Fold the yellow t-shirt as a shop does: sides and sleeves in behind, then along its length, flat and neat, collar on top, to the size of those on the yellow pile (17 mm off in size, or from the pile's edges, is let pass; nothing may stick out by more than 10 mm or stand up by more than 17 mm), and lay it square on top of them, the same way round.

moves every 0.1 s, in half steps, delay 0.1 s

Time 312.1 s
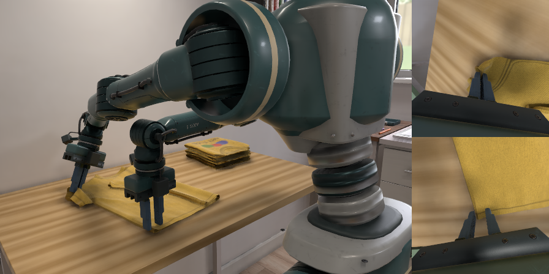C513 R466593417500600500567500574023e524532466 L403592462475589462549545574004e451518421

L502502502
L503502504
L505504505
L505504507
L505504507
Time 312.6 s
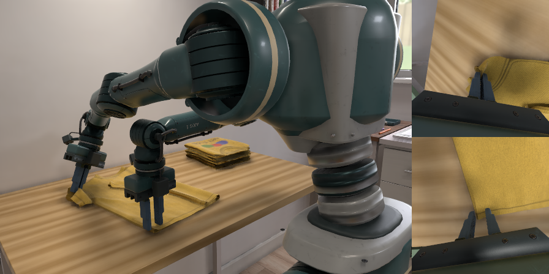C513 R466592417500600500567500574023e524532466 L404592463475589462549545574004e454518423

L505502505
L503500504
hold
hold
hold
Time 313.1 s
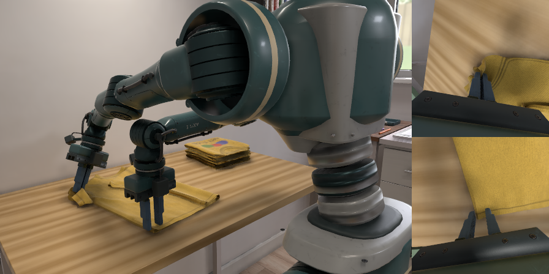C513 R466592417500600500567500574023e524532466 L405593464475589462549545574004e455519424

L500498500500500500523
L500496500
L498494500
L500494500
L500492500
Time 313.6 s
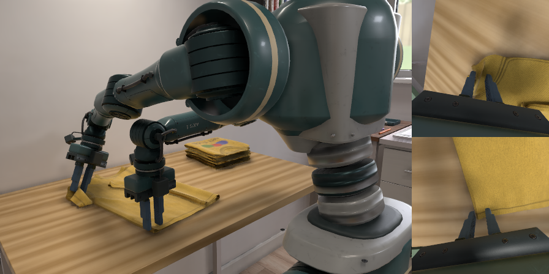C513 R466592417500600500567500574023e524532466 L405592464475589462549545574027e454518424

L500490500
L500488500502500500500e484476491
L500484498506500497500
L497476496509498494500
L498472498513498492500
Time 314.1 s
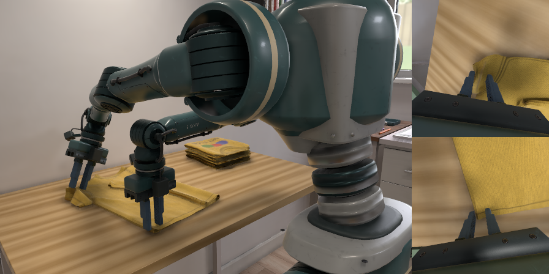C513 R466592417500600500567500574023e524532466 L405589464476590465550543575027e449511420

L498474498514498489500
L497478496516498489500
L495486495518498488500
L495494495520498488500
L490498490520496486500
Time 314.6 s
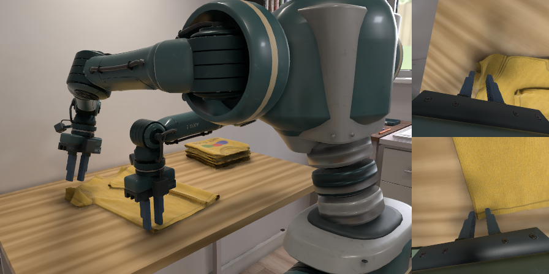C513 R466592417500600500567500574023e524532466 L404583464485596478551527582027e439505410

L483500485522494486500
L476502480522494486500
L476504480522494488500
L480504481517494491500
L485502486513496492500
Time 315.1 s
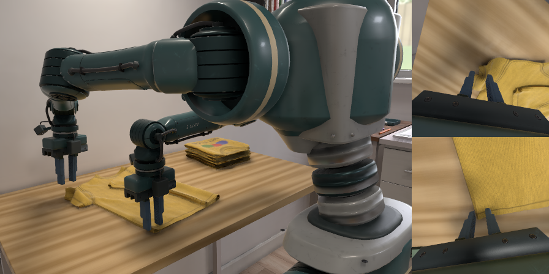C513 R466592417500600500567500574023e524532466 L399583459497600496549505587027e433505397

L493500493
hold
L500500500
hold
L500500500500500500503
